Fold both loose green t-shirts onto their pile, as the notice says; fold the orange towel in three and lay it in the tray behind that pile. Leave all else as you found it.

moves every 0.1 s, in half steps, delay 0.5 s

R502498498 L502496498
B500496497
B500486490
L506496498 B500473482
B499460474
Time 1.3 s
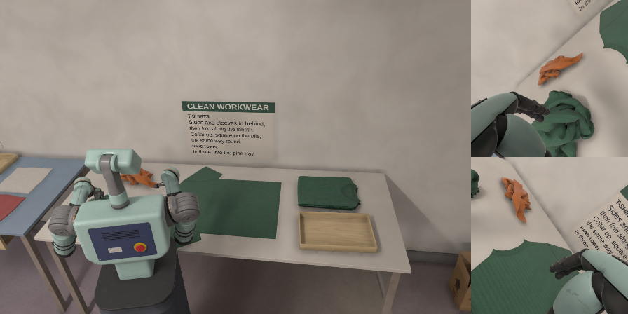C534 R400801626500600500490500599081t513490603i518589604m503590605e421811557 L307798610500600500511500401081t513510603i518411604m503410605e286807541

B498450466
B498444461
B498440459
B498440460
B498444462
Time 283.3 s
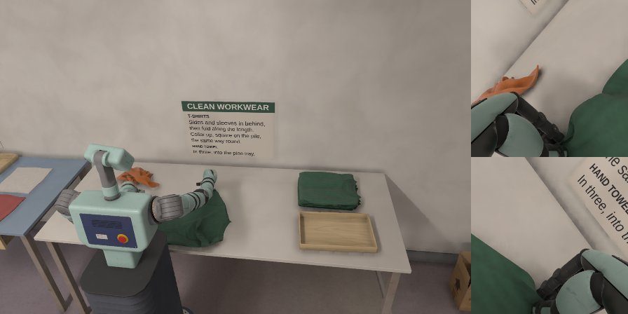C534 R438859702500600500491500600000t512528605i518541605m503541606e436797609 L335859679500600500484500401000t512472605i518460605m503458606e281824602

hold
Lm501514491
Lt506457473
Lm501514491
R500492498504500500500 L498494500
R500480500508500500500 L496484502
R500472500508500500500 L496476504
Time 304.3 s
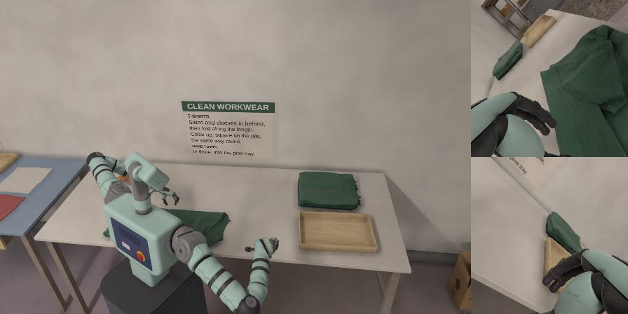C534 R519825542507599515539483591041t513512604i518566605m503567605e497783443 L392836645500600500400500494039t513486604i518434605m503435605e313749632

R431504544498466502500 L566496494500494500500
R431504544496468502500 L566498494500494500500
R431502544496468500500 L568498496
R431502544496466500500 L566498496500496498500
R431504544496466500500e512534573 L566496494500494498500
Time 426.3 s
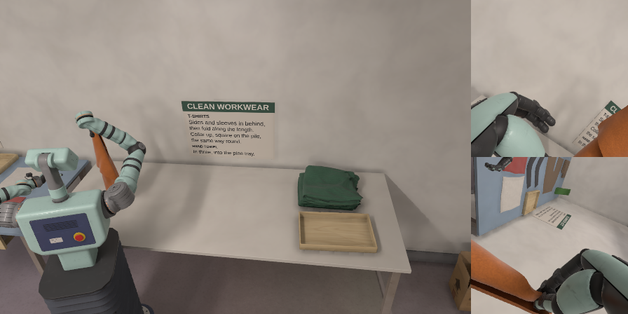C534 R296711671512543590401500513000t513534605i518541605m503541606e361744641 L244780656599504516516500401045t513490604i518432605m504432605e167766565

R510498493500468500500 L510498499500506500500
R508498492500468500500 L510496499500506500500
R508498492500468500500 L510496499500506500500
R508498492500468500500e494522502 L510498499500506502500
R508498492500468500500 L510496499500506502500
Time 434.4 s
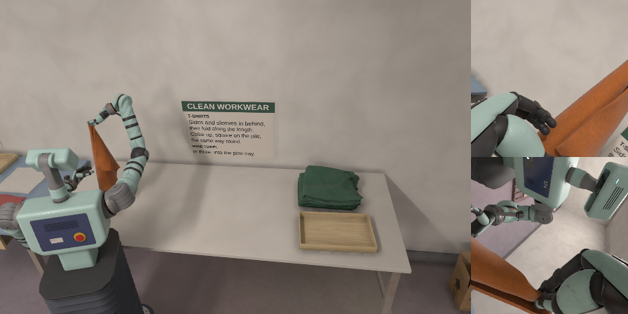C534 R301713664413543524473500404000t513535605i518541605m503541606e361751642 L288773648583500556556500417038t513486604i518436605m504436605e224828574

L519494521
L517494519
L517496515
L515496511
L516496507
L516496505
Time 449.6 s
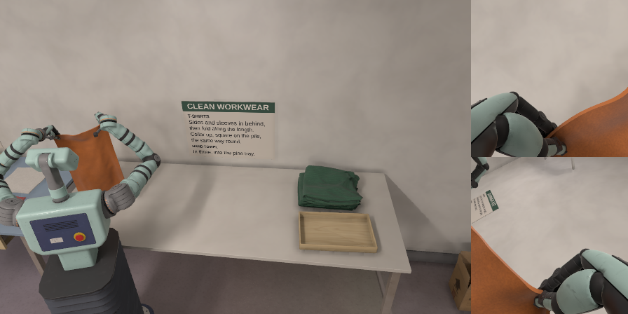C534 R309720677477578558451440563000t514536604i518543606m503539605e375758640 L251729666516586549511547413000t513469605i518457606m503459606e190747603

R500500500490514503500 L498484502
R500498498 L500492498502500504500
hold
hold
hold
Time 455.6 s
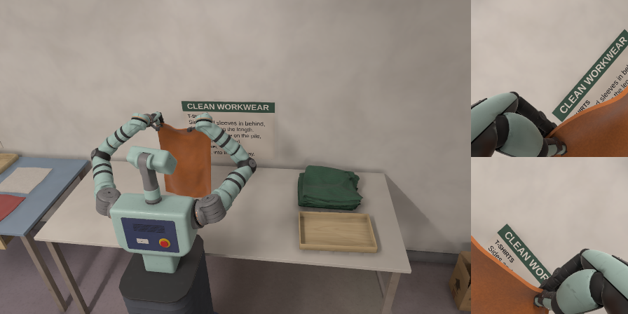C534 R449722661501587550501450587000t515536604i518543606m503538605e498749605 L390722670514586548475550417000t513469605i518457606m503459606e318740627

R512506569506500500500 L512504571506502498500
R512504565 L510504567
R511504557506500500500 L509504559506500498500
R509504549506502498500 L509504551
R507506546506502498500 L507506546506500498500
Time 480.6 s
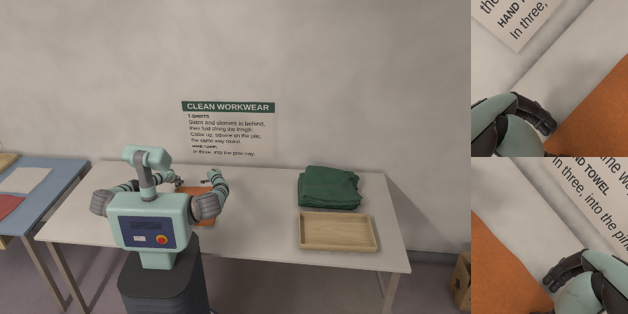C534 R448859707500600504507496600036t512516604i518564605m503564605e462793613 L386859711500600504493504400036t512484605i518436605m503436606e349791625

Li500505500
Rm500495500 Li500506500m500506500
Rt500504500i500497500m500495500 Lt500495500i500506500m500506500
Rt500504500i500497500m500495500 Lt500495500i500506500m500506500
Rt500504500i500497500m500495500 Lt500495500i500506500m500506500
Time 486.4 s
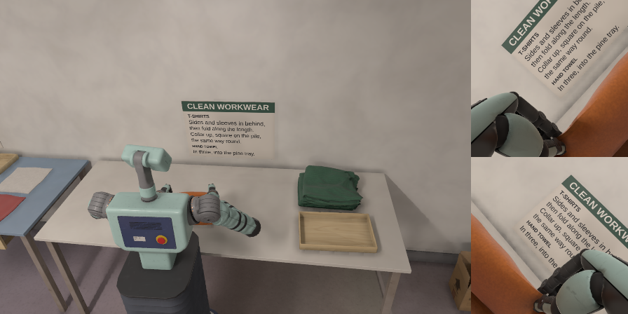C534 R445837664498582557497443582000t512532605i518543606m503542606e501816567 L383837668510582556487557419000t513469604i518458606m503460605e303809602

R497516454510496501500 L494516456510502499500e492514471
R497518454508498500500 L496518456508502498500
R497518454508498500500 L496518456508504498500
R496518456508496500500 L497518454508504498500
R496518456508496500500 L495518454508502498500
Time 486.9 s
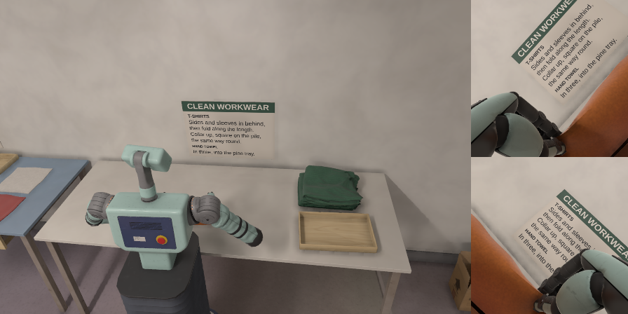C534 R444841652495576565495435576000t512532605i518543606m503542606e502819554 L382841656513575564485566426000t513469604i518458606m503460605e299813594

R496518458508498500500 L496518458506502498500
R497510474 L497510474504502498500e497502490
hold
hold
hold
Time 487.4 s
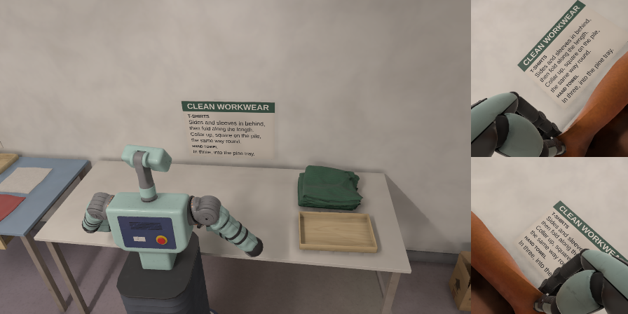C534 R443845641493571570494430571000t512532605i518543606m503542606e502820543 L381845645516570569484571431000t513468604i518458606m503460605e298816588

hold
hold
R502496498
R502496500502500500500
hold
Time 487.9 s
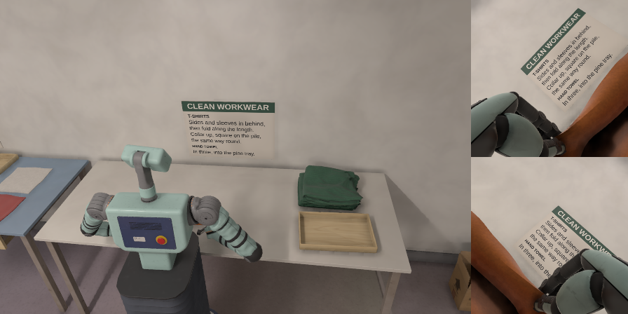C534 R443848636492569572493427568000t512532605i518543606m503542606e501821537 L381848639517568571484573434000t513468604i518458606m503460605e297817585

R500496498
hold
hold
hold
R498502492 L498504492
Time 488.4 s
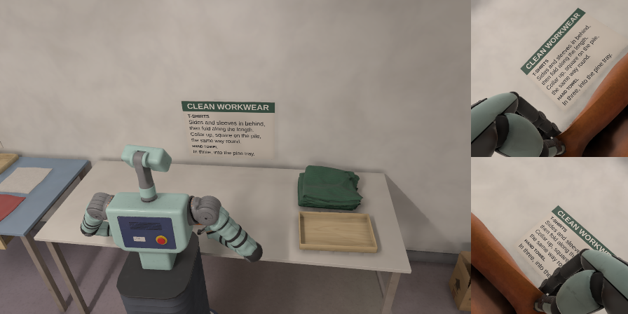C534 R443848636492568573493427568000t512532605i518543606m503542606e501821537 L381848639517568571484573434000t513468604i518458606m503460605e297817585

R499510484e502498494 L499510488
R497512480e502498492 L499512488
R497510482e499500488 L499510488
R499504488e498500492
Re500500496 L500500496
R500498498
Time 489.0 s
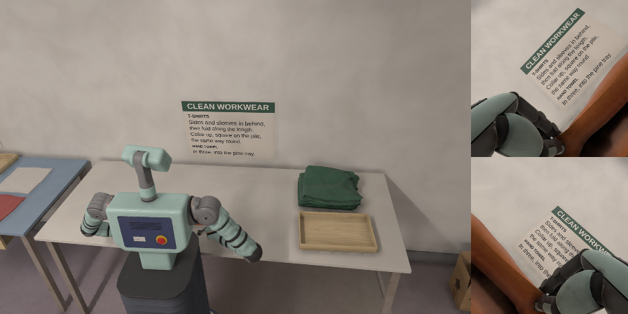C534 R443849634492568573493427568000t512532605i518543606m503542606e501821537 L381849638517568571484573434000t513468604i518458606m503460605e297818584

R500498500
hold
hold
hold
L500496500
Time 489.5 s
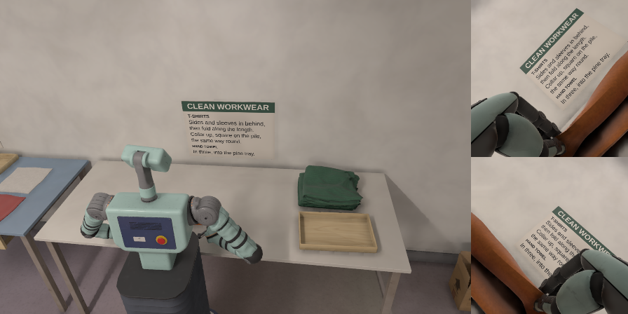C534 R443851632492568573493427568000t512532605i518543606m503542606e501821535 L381851637517568571484573434000t513468604i518458606m503460605e297819583

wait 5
Rt507540474 Lt506461475
Rt505531483i498481489m502491493 Lt504469483i498520489m501507494
Rt502508496i499500498m501507499 Lt501492496i500497499m500491499
Rt500488500i500518501m501515500 Lt500511500i500487499m500482500
Rt501483500i500517499m501517500 Lt500516501i500482500m500484500
Rt501481500i500516498m502517499 Lt500519501i499483499m501483500
Rt500490500i500507499m501509499 Lt500510500i500490499m500492500
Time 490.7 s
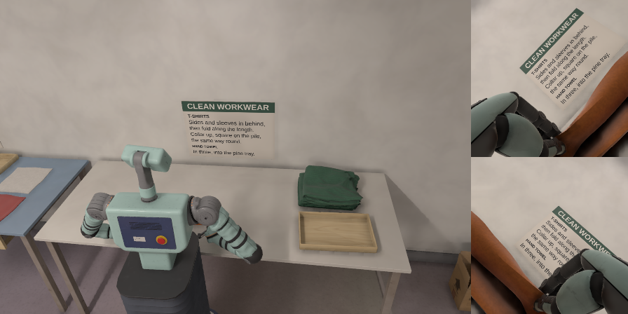C534 R443851632492568573493427568000t512532605i518543606m503542606e501821535 L381851637517568571484573434000t513468604i518458606m503460605e298819583

Rt500497500i500501500m501503500 Lt500503500i500498500
Rt500501501
hold
Rt500501500
hold
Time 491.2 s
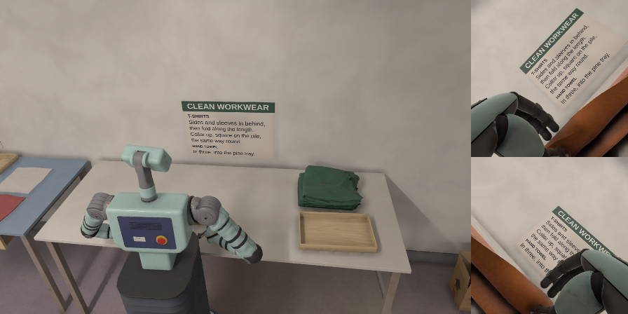C534 R443851632492568573493427568028t513519604i518561605m503559605e501821535 L381851637517568571484573434027t513480604i518440606m503442605e298819583

hold
R499494488496498500500t500495500i500505500m500505500 L499494488496502502500t500504500i500495500m500495500
R499490478494496500500t500494500i500506500m500506500 L497490476494502502500t500506500i500494500m500494500
R497488474492496500500i500506500 L496488470494502502500
R497488474492498498500t500497500 L498490470494504502500
R497488476494498498500 L498490472492504502500
R497488478492496500500 L497488474492502502500
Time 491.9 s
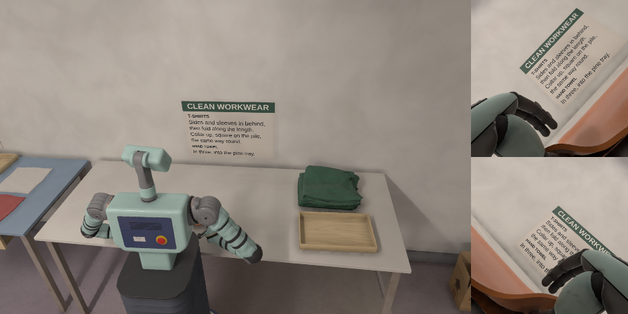C534 R443851631492569572493428569034t513516604i518562605m504563605e501820534 L381851636517569570483572433035t513484604i518437606m503437605e297819583

R497488482486496499500 L499486480488502505500e492494504
R497486488480498497500 L501486486480502507500
R497484490476498497500 L503486488476504507500
R495484490476496497500 L503484488478504507500
R495484490476496497500 L503484490478502507500
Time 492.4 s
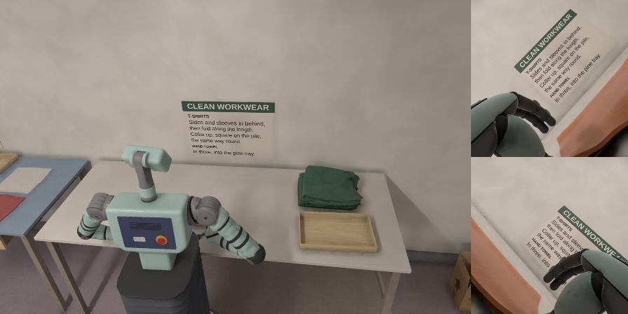C534 R442849625491573567490432573044t513511604i518568605m504568605e504818532 L380849629518574565480568429045t513489604i518432606m503432605e294818580

R496484492474498497500 L502484492476502507500
R496486500474500495500e510492545 L504486500475500509500e511500519
R495488510472502494500 L506488508473498509500e519502523
R495490516470502496500 L505490514473498509500e523506521
R495492516470502496500 L505490516473496509500e525508521
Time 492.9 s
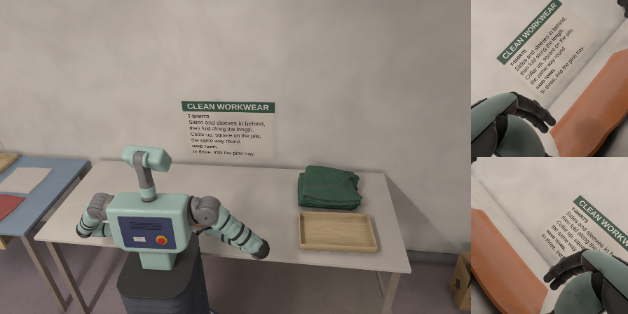C534 R441846621491586551486448584045t513511604i518568605m504568605e509814535 L381846625515586549474551418045t513489604i518432606m503432605e293816581

R497490516470504494500 L505490514471496508500
R495490514474504495500 L505490512473498509500
R496492506484502497500 L504494506484498505500
R498494500494500500500
hold
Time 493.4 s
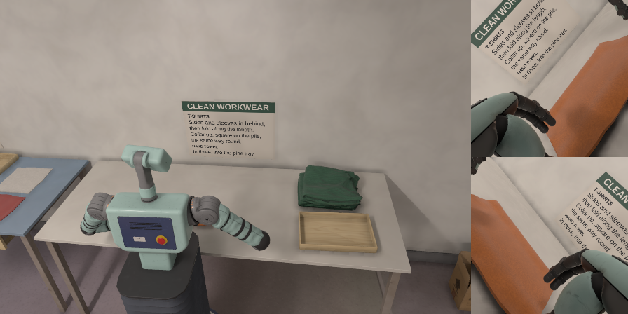C534 R441844623495596527485472595045t513511604i518568605m504568605e510813547 L382844626508596527472528408045t513489604i518432606m503432605e297817585

hold
R500516502 L500514500502500500500
R502532504502502500500 L502532504504498498500
R502538506504504500500 L500538506
R502538504504504500500 L500536506504498498500e498498498
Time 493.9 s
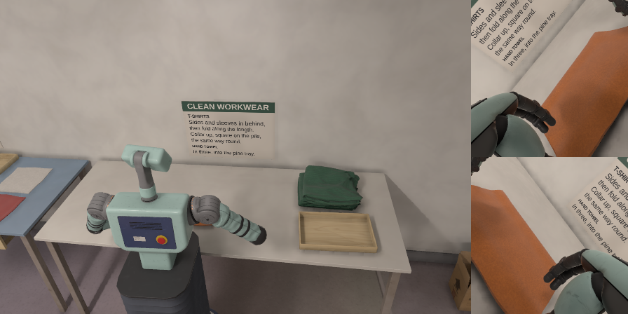C534 R440843625498599512486488598045t513511604i518568605m504568605e507814557 L383843628503599511473512404045t513489604i518432606m503432605e303819589

R500536504504502500500 L502536504504496500500
R500534504504502500500 L502536504502496500500
R502526502 L500526502
R500514500 L498514500
R500508500 L498510498
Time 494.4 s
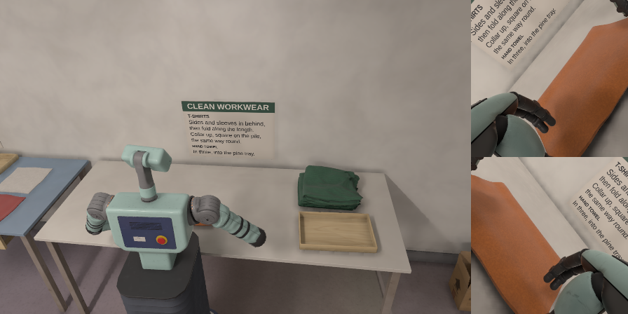C534 R441851626498599514488486598045t513511604i518568605m504568605e505816554 L383851630504599514475515404045t513489604i518432606m503432605e302819588

R500508498 L500508498
L500506498
Lm500500501
L500504500500500500500
Rt500499500i500499500m499500500
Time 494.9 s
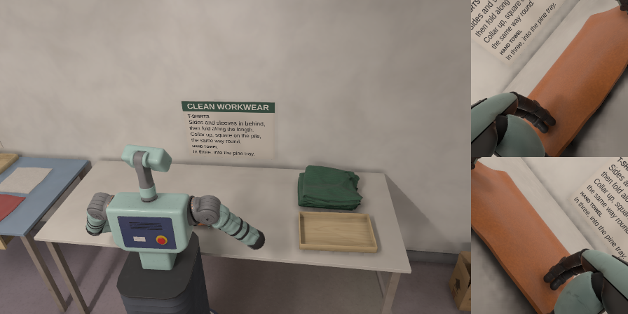C534 R441858627498599516489484598044t513511604i518568605m504568605e504817553 L383858631503599515476515404045t513489604i518432605m503432605e302820587

Rt500503500i500497500m500497500 Lt500497500i500503500m500503500
Rt500505500i500495500m500495500 Lt500495500i500505500m500505500
R500502500
Rt500505500i500495500m500495500 Lt500495500i500505500m500505500
Rt500504500i500495500m500495500 L498504498t500495500i500505500m500505500
Rt500504500i500495500m500495500 Li500506500m500505500
Rt500504500i500495500m500495500 Lt500496500i500506500m500505500
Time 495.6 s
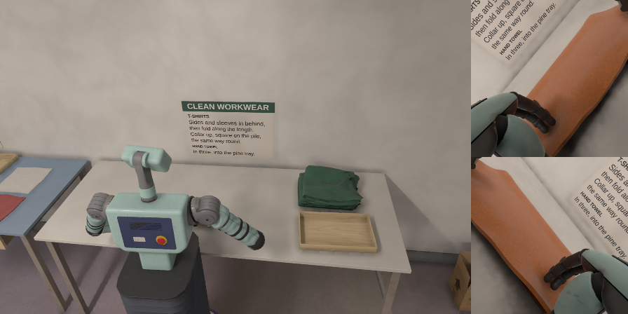C534 R441858627498599516489484598042t513513604i518567605m504567605e504817553 L383858631503599515476516404044t513489604i518433606m503433605e302820587

Rt500504500i500495500m500495500 Lt500496500i500507500m500505500
Rt500504500i500495500m500495500 Lt500496500i500507499m500505500
Rt500504500i500494500m500495500 Lt500496500i500508499m500503500
Rt500504500i500494500m500495500 Lt500496500i500503499m501500500
Rt500504500i500493500m500494500 Lt500496500m500499500
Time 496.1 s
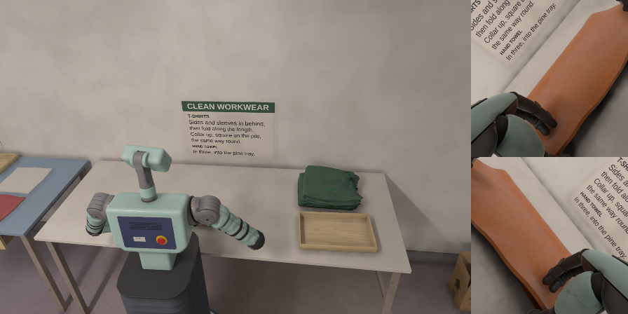C534 R441858627498599516489484598033t513518604i518564605m504563605e504818553 L383858631504599516476516404035t513484604i518436606m503436605e302820587

Rt500504500i500492500 Lt500496500
Rt500504500i500492499m500499499 Lt500496500i500501500
Rt500505500i500492499 Lt500496500
Rt499506500i500496499
Rt499506500 Lt500496500
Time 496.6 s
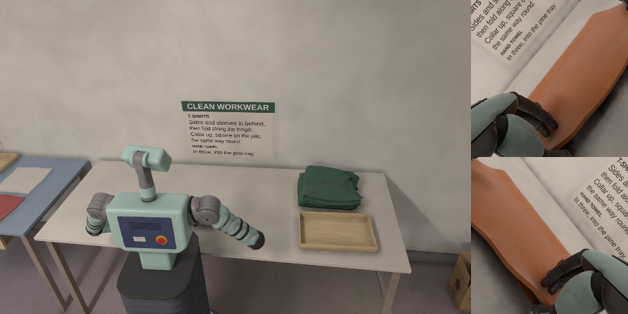C534 R441858627498599516489484598023t513524605i518559606m504559606e504818553 L383858631504599516476517404027t513478604i518439606m504438605e302820587

Rt500506500m500501501 Lt500496500
Rt500506499
Rt500507499 Lt500496500
Rt500507499 Lt500496500
Lt500496500
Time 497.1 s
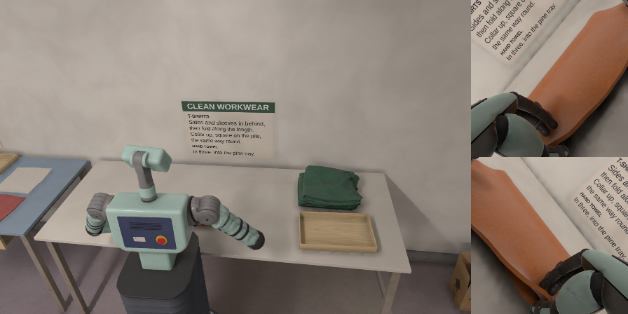C534 R441858627498599516489484598016t513528605i518556606m504559605e504818553 L383858631504599516476516404023t513473604i518438606m503437605e302820587

Rt500506500 Lt500495499
Ri499495499m500499500 Lt499495499
Rt501518492i499485495m500493498 Lt499495499
Rt504534482i498473490m500486496
Rt506540473i498469485m500483494 Lt500496500
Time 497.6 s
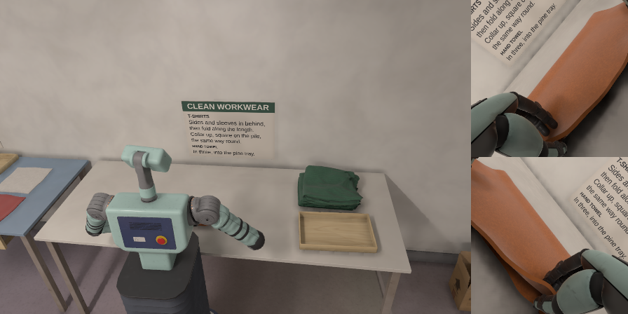C534 R441858627498599516489484598011t513534605i518557606m504560605e504818553 L383858631504599516476516404019t513469605i518438606m503437605e302820587

Lt500496500
Ri497470485 Lt500495500
Rm500488495 Lt500494499
Lt502483492i499513497m500506498
L500504500t504466482i499525492m500513496
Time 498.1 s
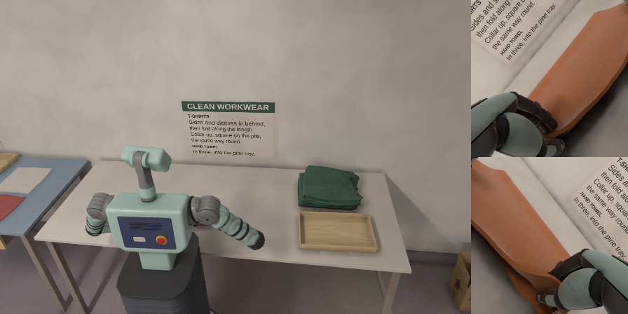C534 R441858627498599516489484598000t514542604i519553606m504555605e504818553 L383858631504599516476516404016t513465605i518437606m503437605e302820587

Lt506460473i499531488m501517495
Lt505467477
Rt505537474
hold
hold
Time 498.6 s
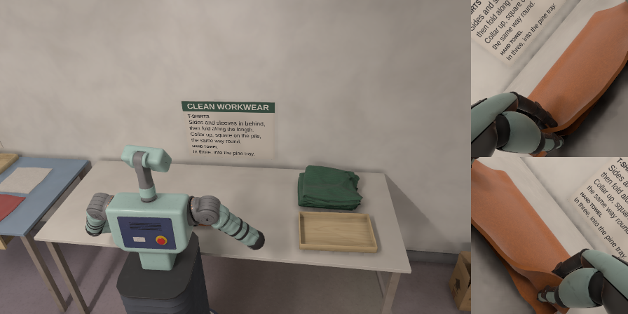C534 R441858627498599516489484598000t514543604i518553606m503553604e504817553 L383858631504599516476516404004t514455602i518440605m503438604e302820587

hold
R502490502500502500500 L498490502500500500500e498494508
R502476504502502500500 L498476506502500500500e497494510
R502466506504500500500 L498468508504498498500e500496506
R500464506504500500500 L500464506504498498500
R500464504506500500500e505492510 L500464504504500498500
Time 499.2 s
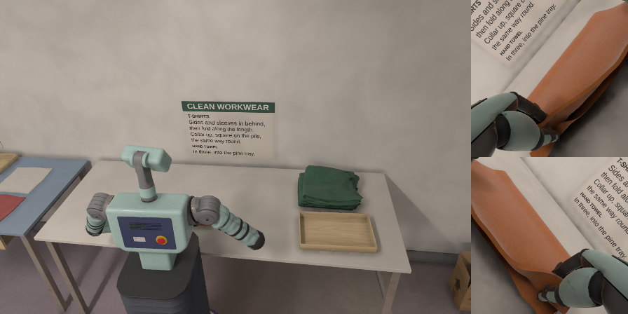C534 R441858627498599516489484598000t514543604i518553606m503553604e504817553 L384858630504599516476516404001t513453602i515440605m503440604e302820587

R500466504 L500466504504500500500
R500478502502500500500 L500478502504500500500
hold
hold
hold
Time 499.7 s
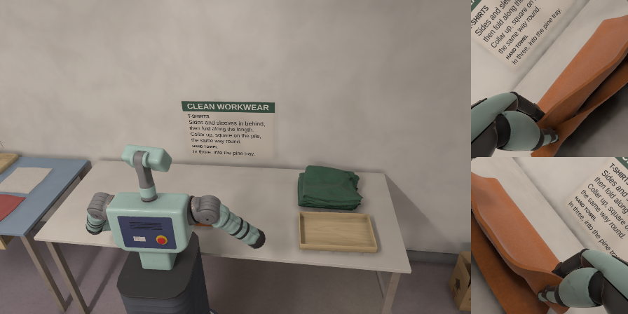C534 R441850629497598520489480597000t514543604i518553606m503552604e505816554 L383851632505598519477520405001t512454602i515440605m503441605e302819589

L498498498
hold
L498498498
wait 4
R498504492506500500500 L498496498502502500500
R499510486512500501500 L498492500504506498500
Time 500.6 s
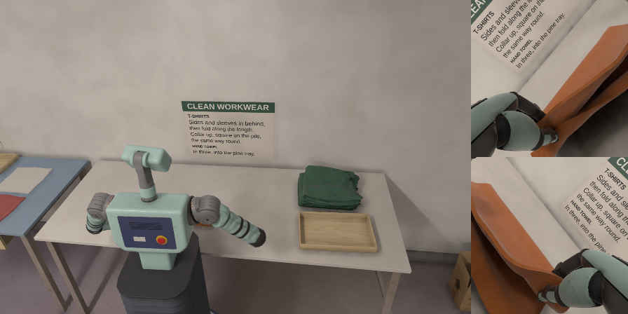C534 R441848629497598520489479597000t514543604i518553606m503552604e506816555 L383848633505598521476521405001t512453602i515440605m503441605e302818589

R499512482512502501500 L498490500506508498500
R499512482512500501500 L500490500506508498500
R499512484512500501500 L498490500506508498500
R499510484512500501500 L498490500506506498500
R499504490508500500500 L500492500504504498500
R500500496
hold
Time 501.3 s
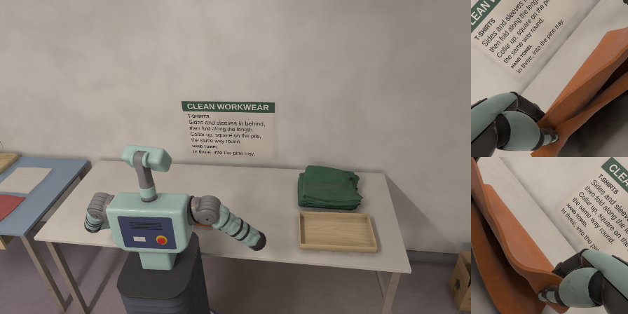C534 R441850627497596527490472596000t514543604i518553606m503552604e506817550 L383847633507597524472524407001t513453602i515440605m503441605e300817590

R500498498 L498498498
hold
hold
Rt503527483i499476489m500493497
Rt500502497i499494497m500504500
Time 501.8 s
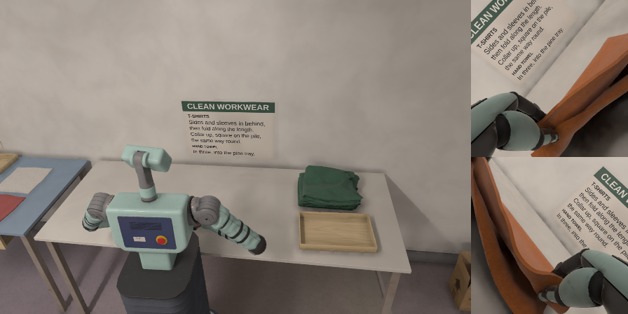C534 R440853625496594534490466593000t514543604i518553606m503552604e506817545 L383846634509596526469528409001t513453602i515439605m503441605e298815591

Rt499473501i500510499m500513501
Rt501474501i501514500m501514501
Rt500469500i501516500m500512501
Rt500484499i501508500m500505500
Rt499493500i500502500m500501500
Ri500499500
Rt500501500
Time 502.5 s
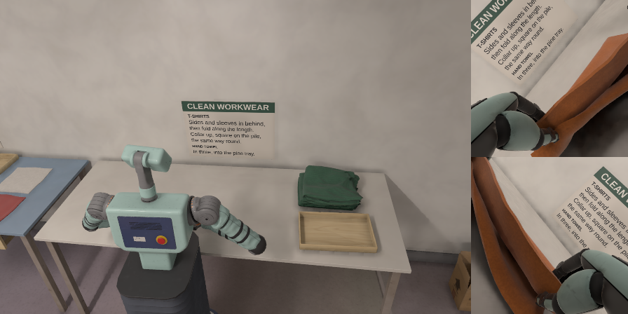C534 R441853625496594534490466593013t513532604i517556605m503560605e505817545 L383846634509596526469528409000t513453602i515439605m503441605e298815591

Ri500499500
Rt500501500
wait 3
R499496482502496500500 L500494500502504498500
R498494464504492500500 L500490500504508498500
R498492458504490500500 L498490498506508498500
R494494460504490502500e517482477 L498490498506508496500
R479500473506490502500e505494490 L498492500506508496500
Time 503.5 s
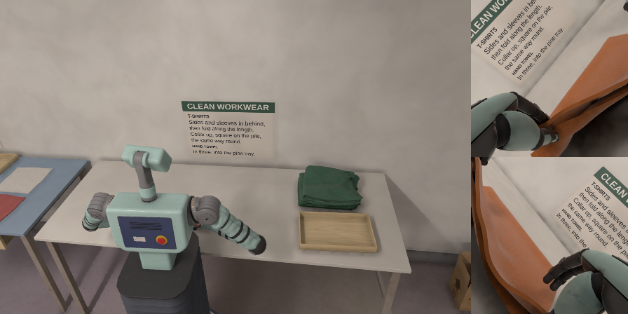C534 R441853625496594534490466593042t513512605i518567605m504567605e505817545 L383846634509596526469528409000t513453602i515439605m503441605e298815590

R465506488506490500500 L498494502
R456506494504490500500 L498494502504502498500
R454506493504488502500 L500494500504504498500
R456506494504488502500 L500494498
R456506492504488500500 L500492498502504498500e494490508
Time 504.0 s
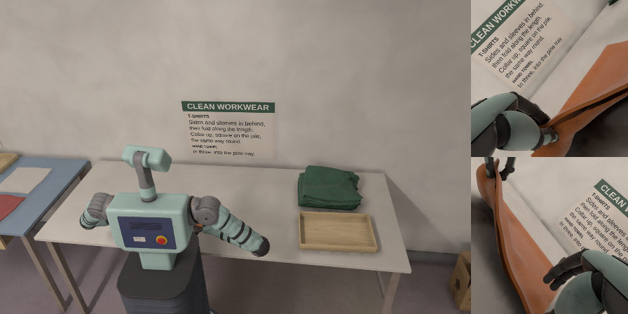C534 R439852616493593537483463591042t513512605i518567605m504567605e509814539 L383844634513595530463533413000t513453602i515439605m503441605e295812591

R456506492504488502500 L500492500504504498500e494488508
R460506494504490502500 L498494500504502498500
R474502497504494500500
hold
R500496498500498500500
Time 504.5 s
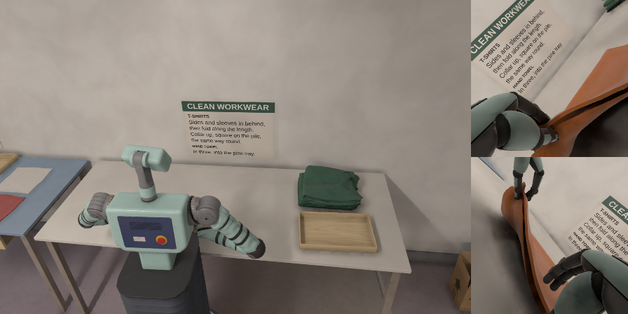C534 R426854614488591540473458587042t513512605i518567605m504567605e503819541 L383843635515593532460536415000t513453602i515439605m503441605e293810592

hold
hold
hold
L500496498
hold
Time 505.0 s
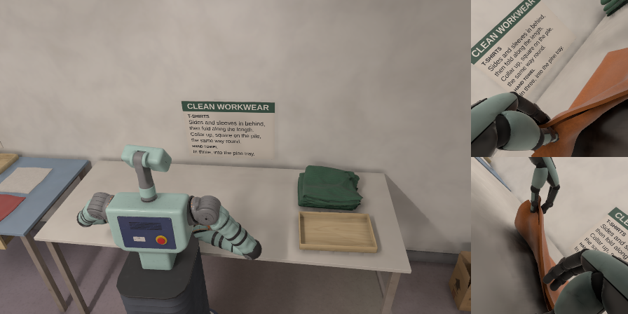C534 R420855614485590541469456584042t513512605i518567605m504567605e500821542 L383843635516593534460537416000t513453602i515439605m503441605e292809592

L502496498
hold
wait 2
R498494498508500504500t500494500i500506500m500505500
R498492496514498507500t500490500i500510500m500510500e505496488
R498492496516496507500m500509500
